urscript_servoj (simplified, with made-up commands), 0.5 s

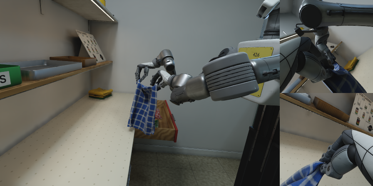R joints 32 24 -17 123 -4 -105 56, 649 -277 1128, 33 2 -94, 83 -49 28, 0, tips 16 36 134, 25 51 135, 7 53 136, -12 52 131. L joints 75 39 -96 112 -43 -35 110, 551 -149 1127, 49 -58 -65, -17 67 -73, 0, tips 17 -40 135, 26 -52 135, 7 -53 137, -11 -51 131. Torso joints 821. Base. Camera 681 741 1313, -5 -96 -26, -100 3 7
right: servoj([0.5506, 0.4260, -0.2952, 2.1502, -0.0712, -1.8362, 0.9705])
right: rq_move(255)
right: set_thumb([0.016, 0.036, 0.134])
right: set_index([0.025, 0.051, 0.135])
right: set_middle([0.007, 0.053, 0.136])
right: set_ring([-0.012, 0.052, 0.131])
left: servoj([1.3112, 0.6874, -1.6685, 1.9508, -0.7558, -0.6103, 1.9173])
left: rq_move(255)
left: set_thumb([0.017, -0.040, 0.135])
left: set_index([0.026, -0.052, 0.135])
left: set_middle([0.007, -0.053, 0.137])
left: set_ring([-0.011, -0.051, 0.131])
set_torso([0.821])
set_base([0.000, 0.000, 0.0000])

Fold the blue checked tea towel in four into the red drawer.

right: servoj([0.4637, 0.4589, -0.2365, 2.2754, -0.0974, -1.9011, 0.9829])
right: set_thumb([0.017, 0.048, 0.130])
right: set_index([0.023, 0.045, 0.132])
right: set_middle([0.006, 0.047, 0.134])
left: servoj([1.3985, 0.6734, -1.6961, 1.9437, -0.7001, -0.4650, 1.9245])
left: rq_move(254)
left: set_thumb([0.019, -0.063, 0.126])
left: set_index([0.022, -0.040, 0.130])
left: set_middle([0.006, -0.044, 0.132])
left: set_ring([-0.011, -0.052, 0.131])
set_base([0.000, 0.000, -0.0004])
